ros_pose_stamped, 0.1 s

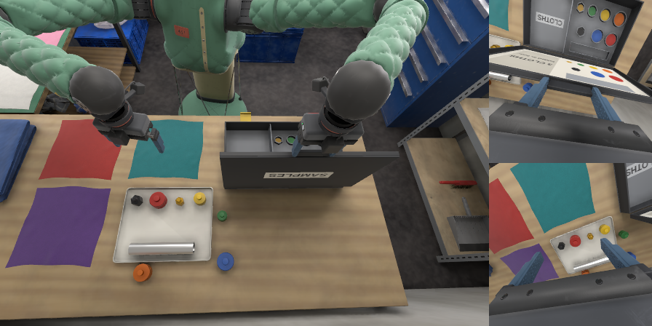R 776 22 267, 0 0 -100, 0 100 0, 110. L 765 471 347, -3 0 -100, -16 99 0, 80. Base. Camera 1045 321 825, -42 -2 -91, -14 99 4
right_pose: {position: {x: 0.7759, y: 0.0216, z: 0.2674}, orientation: {x: 0.000, y: -1.000, z: 0.001, w: 0.001}}
right_gripper: {position: 0.1100}
left_pose: {position: {x: 0.7647, y: 0.4713, z: 0.3467}, orientation: {x: 0.081, y: -0.997, z: 0.001, w: 0.013}}
left_gripper: {position: 0.0799}
base: {forward: 0.0000, left: 0.0000, turn_left: 0.000}

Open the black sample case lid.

right_pose: {position: {x: 0.7756, y: 0.0217, z: 0.2675}, orientation: {x: 0.000, y: -1.000, z: 0.000, w: 0.001}}
left_pose: {position: {x: 0.7784, y: 0.4742, z: 0.3449}, orientation: {x: 0.081, y: -0.997, z: 0.002, w: 0.014}}
left_gripper: {position: 0.0758}
